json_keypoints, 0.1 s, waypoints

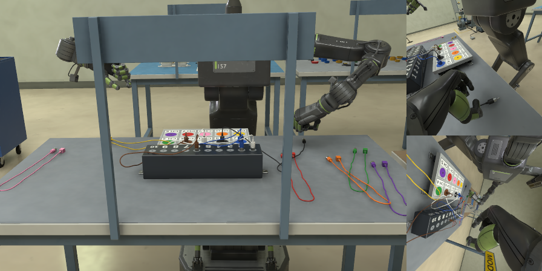R 396 -368 271, 65 57 -51, -65 76 1, 13, tips 15 27 124, 15 66 125, 6 43 74, -10 40 66, -22 39 59. L 229 251 63, -44 2 -90, 12 99 -4, 13, tips 18 -27 106, 18 -66 107, 6 -44 74, -10 -40 66, -21 -39 60. Base. Camera 1724 -40 530, -95 -5 -31, -5 100 -2
{"right": {"points": [318.4, -435.6, 331.8, 407.1, -380.1, 270.7, 385.7, -355.2, 271.1], "thumb": [15.1, 27.1, 124.4], "index": [15.3, 66.5, 125.1], "middle": [6.5, 43.5, 74.4], "ring": [-9.6, 39.9, 66.5], "little": [-21.7, 39.1, 59.2]}, "left": {"points": [282.6, 249.0, 170.4, 231.4, 267.6, 62.3, 227.5, 234.9, 63.5], "thumb": [17.6, -26.9, 106.0], "index": [17.7, -65.9, 107.1], "middle": [6.1, -43.8, 73.8], "ring": [-9.6, -40.1, 65.6], "little": [-21.4, -39.0, 59.5]}, "base": [0.0, 0.0, 0.000]}

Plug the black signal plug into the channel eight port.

{"right": {"points": [318.9, -435.8, 331.9, 407.6, -381.0, 270.3, 386.3, -356.0, 270.6], "thumb": [15.1, 27.4, 124.3], "index": [15.1, 66.1, 125.1], "middle": [6.3, 43.7, 73.9], "ring": [-9.5, 39.9, 66.5], "little": [-21.5, 39.1, 59.3]}, "left": {"points": [287.2, 253.3, 140.6, 229.4, 274.8, 36.2, 226.9, 240.7, 36.2], "thumb": [17.8, -26.0, 106.3], "index": [17.4, -67.4, 107.6], "middle": [6.1, -43.9, 74.8], "ring": [-9.7, -40.1, 65.0], "little": [-20.6, -39.1, 59.9]}, "base": [0.1, -0.1, 0.000]}
